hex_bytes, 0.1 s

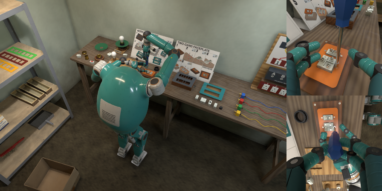R 29 1129 1515, 0 100 0, -47 0 -88, 12, tips 0 -15 145, 12 17 146, -12 12 146. L 24 1257 1521, 94 33 -11, -12 1 -99, 50, tips 0 34 145, 12 -33 147, -12 -33 147. Base. Camera 2171, 0 73 68, 100 0 0

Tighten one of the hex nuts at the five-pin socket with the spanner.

8007F68087F67FCABFFFF800800800800800800800800800800800800800800800996800800800800800800800800800800800800
